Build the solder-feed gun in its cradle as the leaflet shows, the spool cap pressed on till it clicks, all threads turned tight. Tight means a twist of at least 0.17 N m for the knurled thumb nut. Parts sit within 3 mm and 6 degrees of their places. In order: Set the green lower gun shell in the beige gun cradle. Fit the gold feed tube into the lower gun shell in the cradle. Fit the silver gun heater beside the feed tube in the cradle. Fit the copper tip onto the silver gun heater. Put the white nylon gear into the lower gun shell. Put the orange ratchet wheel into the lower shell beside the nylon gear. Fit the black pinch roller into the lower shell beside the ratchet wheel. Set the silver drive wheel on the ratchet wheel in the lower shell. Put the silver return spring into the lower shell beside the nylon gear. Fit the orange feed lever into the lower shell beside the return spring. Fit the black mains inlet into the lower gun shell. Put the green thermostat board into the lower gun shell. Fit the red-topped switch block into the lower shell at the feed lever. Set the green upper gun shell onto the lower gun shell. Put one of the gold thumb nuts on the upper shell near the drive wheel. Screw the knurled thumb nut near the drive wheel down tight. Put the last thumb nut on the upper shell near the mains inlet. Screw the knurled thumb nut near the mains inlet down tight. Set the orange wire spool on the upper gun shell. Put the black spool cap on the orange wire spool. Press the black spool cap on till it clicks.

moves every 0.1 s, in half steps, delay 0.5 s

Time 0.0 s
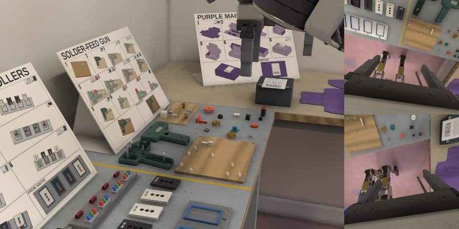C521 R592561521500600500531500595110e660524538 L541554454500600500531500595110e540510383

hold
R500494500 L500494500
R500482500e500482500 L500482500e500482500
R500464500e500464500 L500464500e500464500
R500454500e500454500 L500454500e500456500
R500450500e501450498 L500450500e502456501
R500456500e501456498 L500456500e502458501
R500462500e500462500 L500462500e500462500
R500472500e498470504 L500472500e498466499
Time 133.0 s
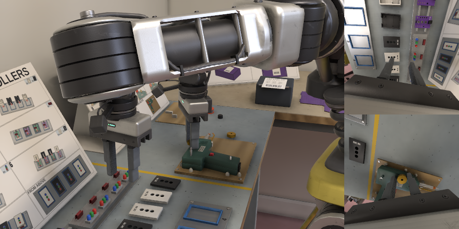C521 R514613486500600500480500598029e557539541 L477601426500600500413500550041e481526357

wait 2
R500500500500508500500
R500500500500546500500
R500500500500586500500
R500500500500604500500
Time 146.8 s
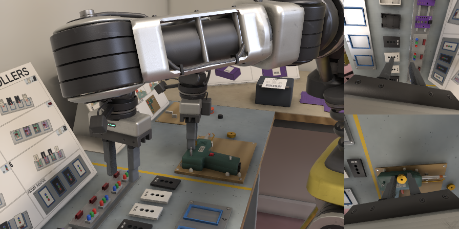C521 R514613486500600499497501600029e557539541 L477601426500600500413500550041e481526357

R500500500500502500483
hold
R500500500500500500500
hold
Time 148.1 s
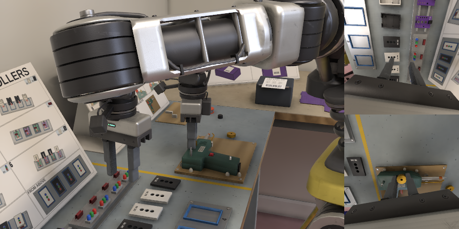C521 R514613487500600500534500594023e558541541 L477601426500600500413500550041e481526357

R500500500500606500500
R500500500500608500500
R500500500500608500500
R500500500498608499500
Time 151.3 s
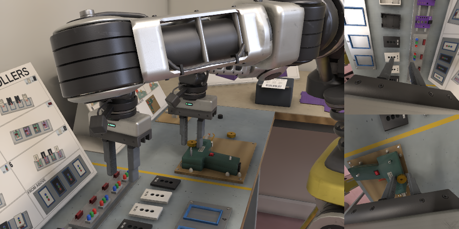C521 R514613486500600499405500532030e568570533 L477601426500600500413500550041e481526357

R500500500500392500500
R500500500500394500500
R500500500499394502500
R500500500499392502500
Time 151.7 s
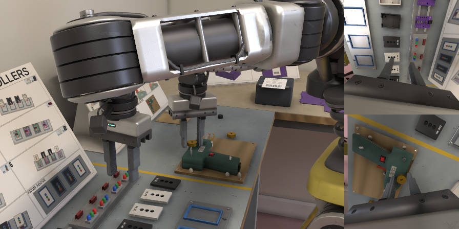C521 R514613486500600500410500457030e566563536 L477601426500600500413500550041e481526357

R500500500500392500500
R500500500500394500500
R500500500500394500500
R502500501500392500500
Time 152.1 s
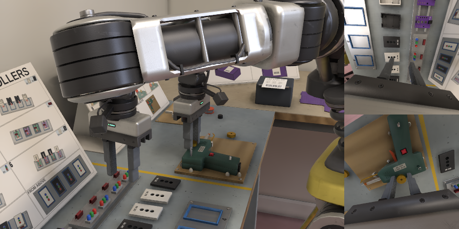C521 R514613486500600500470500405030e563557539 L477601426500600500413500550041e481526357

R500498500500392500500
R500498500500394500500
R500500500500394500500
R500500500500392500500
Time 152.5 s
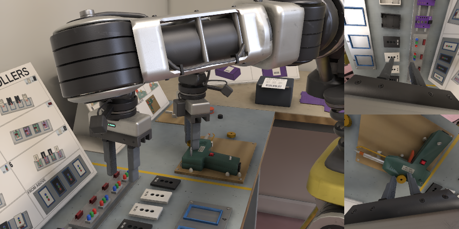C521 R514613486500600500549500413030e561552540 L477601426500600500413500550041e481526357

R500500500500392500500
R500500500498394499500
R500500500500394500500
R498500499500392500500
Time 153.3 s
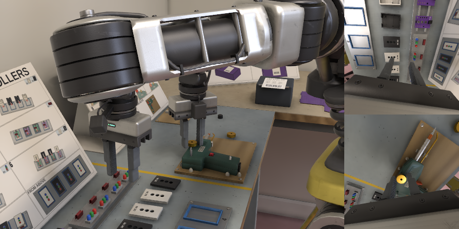C521 R514613487500600500584500554030e558543541 L477601426500600500413500550041e481526357

R500500500500438500500
R500500500500478500500
R500500500
hold
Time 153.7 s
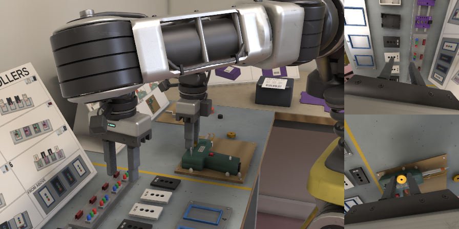C521 R514613486500600500518500598030e557539541 L477601426500600500413500550041e481526357

R500500500500502500483
hold
hold
hold
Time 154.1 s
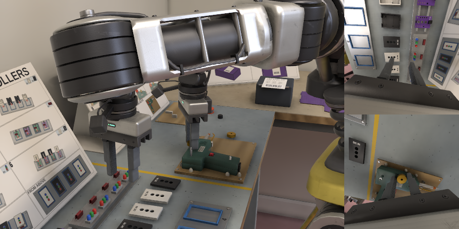C521 R514613487500600500480500598030e557538541 L477601426500600500413500550041e481526357

R500500500500508500500
R500500500500544500500
R500500500500584500500
R500500500500604500500
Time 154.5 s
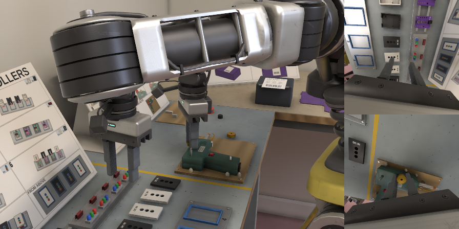C521 R514613486500600500480500598023e557538541 L477601426500600500413500550041e481526357

R500500500500608500500
R500500500500608500500
R500500500500606500500
R500500500500606500500
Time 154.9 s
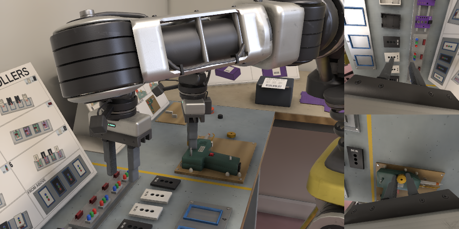C521 R514613486500600500513500599023e557539541 L477601426500600500413500550041e481526357

R500500500500608500500
R500500500500608500500
R500500500500606500500
R500500500500606500500
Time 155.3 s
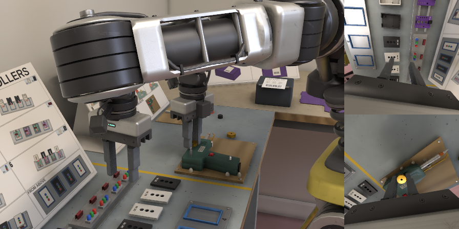C521 R514613487500600500581500558023e558543541 L477601426500600500413500550041e481526357

R500500500500608500500
R500500500500608500500
R500500500500608500500
R500500500500608500500
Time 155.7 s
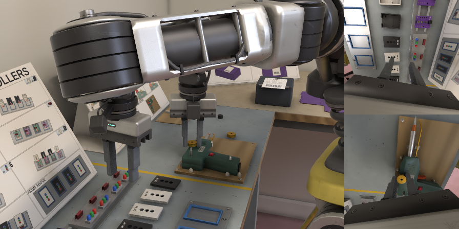C521 R514613487500600500598500481023e560547541 L477601426500600500413500550041e481526357

R500498500500606500500
R500498500500606500500
R498500499500608500500
R500500500498608499500
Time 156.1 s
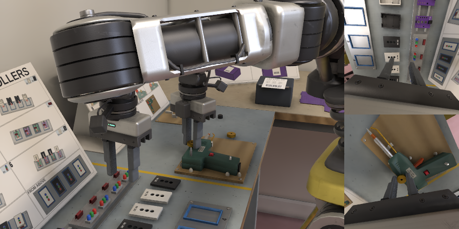C521 R514613487500600500553500415023e562552540 L477601426500600500413500550041e481526357

R500498500500608500500
R500498500500608500500
R499500497500606500500
R499500497500608500500
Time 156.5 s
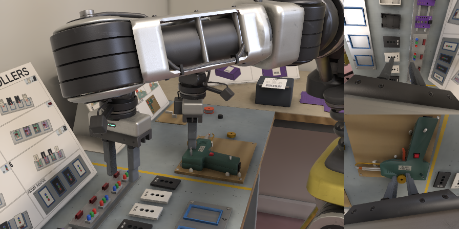C521 R514613487500600500474500403023e564558539 L477601426500600500413500550041e481526357

R499500497500610500500
R499500497500608500500
R498500499500600500500
R500500500500564500500
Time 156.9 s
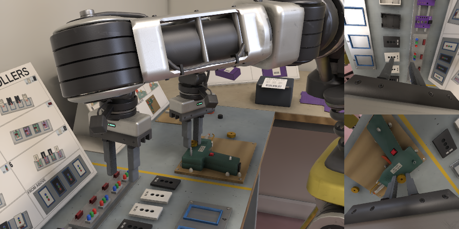C521 R514613487500600500412500452023e566564537 L477601426500600500413500550041e481526357

hold
hold
hold
R500500500500502500510
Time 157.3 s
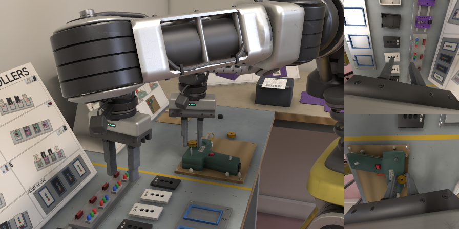C521 R514613486500600500404500529024e568570533 L477601426500600500413500550041e481526357

R500500500500502500508
R500500500500500500500
hold
hold
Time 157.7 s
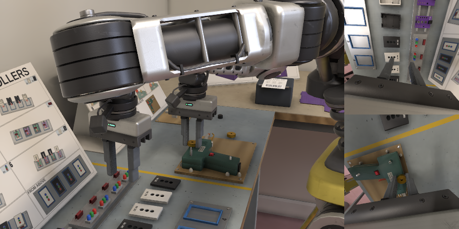C521 R514613486500600500408500538023e568571532 L477601426500600500413500550041e481526357

hold
R499474502
R506452507500496500500
R531458534500488500500
R557478566500480500507
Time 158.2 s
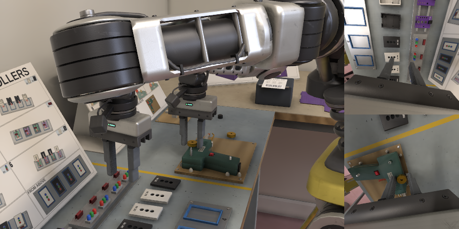C521 R514613486500600500408500539031e568571532 L477601426500600500413500550041e481526357

R569492580500476500500
R569502580500474500500e589476565
R569510579500474500500
R569516579501474498500
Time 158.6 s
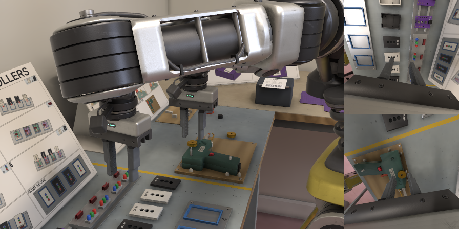C521 R517606490500600500406500535031e570568536 L477601426500600500413500550041e481526357

R563530573501476498500
R555542563500478500500
R535548538500482500500
R513546515501490498500
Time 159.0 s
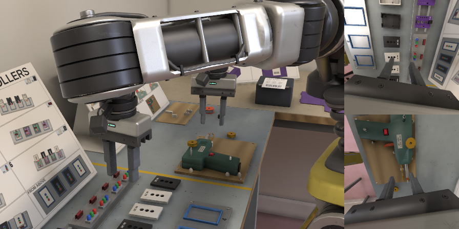C521 R532606508499600500401499516038e589563550 L477601426500600500413500550041e481526357

R501528503
R500508500500500500500
hold
hold
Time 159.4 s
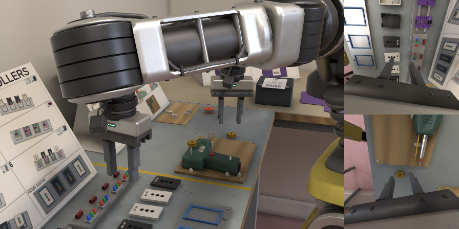C521 R544614521500600500400500500038e607560555 L477601426500600500413500550041e481526357

hold
R500510500
R500522500
R501524498
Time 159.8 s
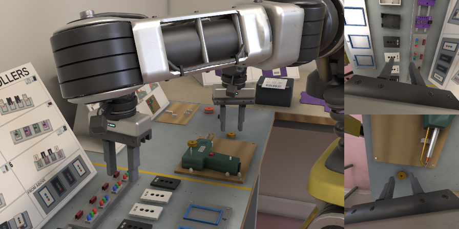C521 R544618521500600500400500498038e608561554 L477601426500600500413500550041e481526357

R500518500
R498510499
R498504499
R500502500
hold
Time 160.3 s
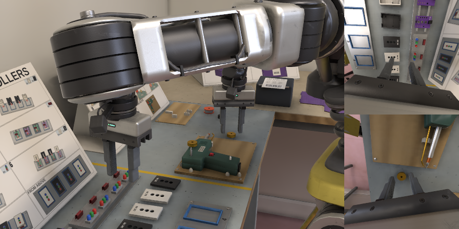C521 R544621521500600500400500498038e608562554 L477601426500600500413500550041e481526357

R502500501500500500475
hold
hold
hold
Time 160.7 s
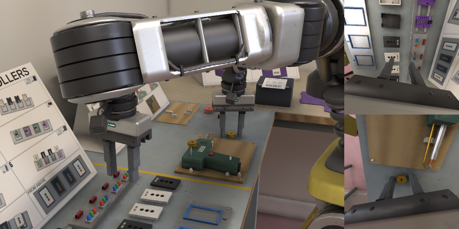C521 R544623521500600500400500498038e608562553 L477601426500600500413500550041e481526357

hold
hold
R499472497500496500500
R498448486500490500500
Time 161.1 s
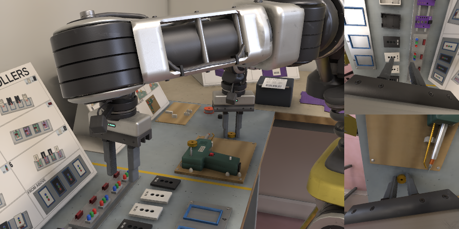C521 R544623521500600500400500498023e608562553 L477601426500600500413500550041e481526357

R491444454500480500500
R487452419500470500500
R485464400500466500500
R484478393500466500500e411522468
R483486390500468500500e401508465
R482490392500468500500e397496461
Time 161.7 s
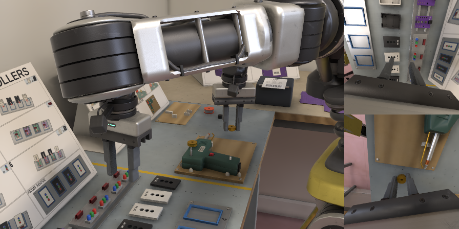C521 R543614516500600500400500490023e605561554 L477601426500600500413500550041e481526357

R484496393498466499500e397486456
R485500398498466499500e409490449
R489506420500466500500
R492510446500460500500
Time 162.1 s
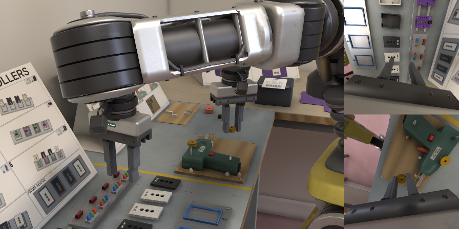C521 R539608493500600500406500465023e585565548 L477601426500600500413500550041e481526357

R495506473497434501500
R499502493497408501500
R500500500500396500500
R500500500500392500500
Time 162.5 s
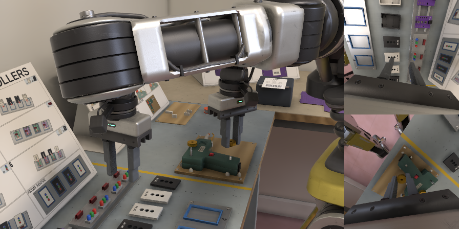C521 R536608472500600501419501442023e566563537 L477601426500600500413500550041e481526357

R500500500500390500500
R500500500500392500500
R500498500500392500500
R500498500500392500500
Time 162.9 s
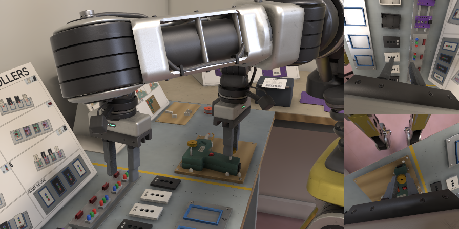C521 R536609468500600500469500405023e561558536 L477601426500600500413500550041e481526357

R500500500500392500500
R500500500500392500500
R500500500500392500500
R500500500498398499500
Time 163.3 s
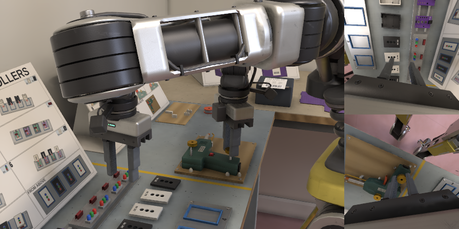C521 R536609468500600500549500413023e557551537 L477601426500600500413500550041e481526357

R500500500498436499500
R500500500500478500500
hold
hold
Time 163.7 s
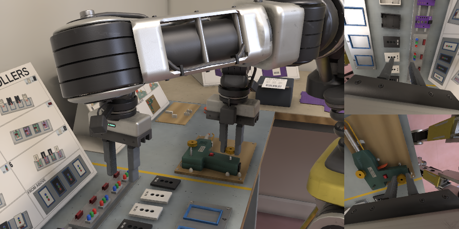C521 R536609468500600500597500477023e554544537 L477601426500600500413500550041e481526357

hold
hold
R501504503
R501510503
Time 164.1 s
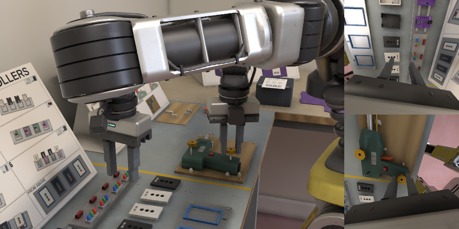C521 R536609468500600500600500506023e554542537 L477601426500600500413500550041e481526357

R500514500
R500514500
R500510500
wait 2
R500500500500544500500
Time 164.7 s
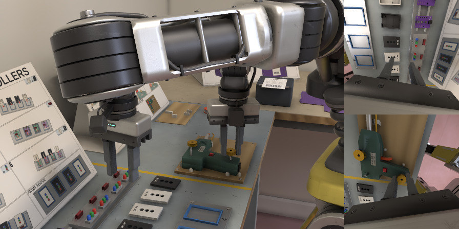C521 R536611468500600500600500505023e554543537 L477601426500600500413500550041e481526357

R500500500500588500500
R500502500500604500500
R500502500500604500500
R500500500500604500500
